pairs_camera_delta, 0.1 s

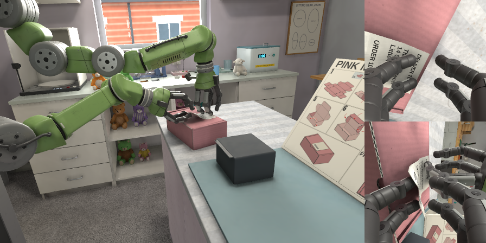R 18 -41 799, 83 21 52, 33 -93 -14, 17, tips 18 -20 146, 18 13 146, -18 11 146, -18 -15 146. L 103 -47 860, 15 88 45, 61 -44 65, 24, tips 19 20 147, 18 -20 146, -18 -19 146, -18 21 147. Base. Camera 1208, -5 -93 -35

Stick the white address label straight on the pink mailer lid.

R: position x=+3 y=+1 z=+2 rotation rx=-0.1 ry=+0.0 rz=+0.1 grip=+1 thumb thumb_x=+0 thumb_y=+0 thumb_z=+0 index index_x=+0 index_y=+1 index_z=+1 middle middle_x=+0 middle_y=+1 middle_z=+0 ring ring_x=+0 ring_y=+0 ring_z=+0 | L: position x=+0 y=+8 z=+4 rotation rx=+0.2 ry=-0.2 rz=+0.2 grip=+3 index index_x=+0 index_y=-3 index_z=+2 middle middle_x=+0 middle_y=-6 middle_z=+3 ring ring_x=+0 ring_y=+0 ring_z=+0
